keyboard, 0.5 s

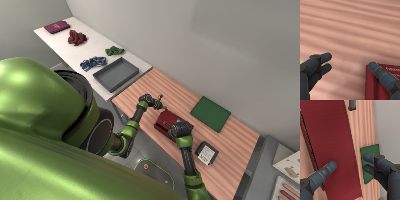R 178 770 294, 28 74 61, 54 -65 54, 50, tips 0 -34 146, 12 33 146, -12 33 146. L 90 876 529, 29 81 52, 82 7 -57, 69, tips 0 44 145, 12 -42 147, -12 -43 147. Base. Camera 1005, 0 84 55, 100 0 0

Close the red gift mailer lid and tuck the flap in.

L> d63 f34 s29 k6 q4 j12
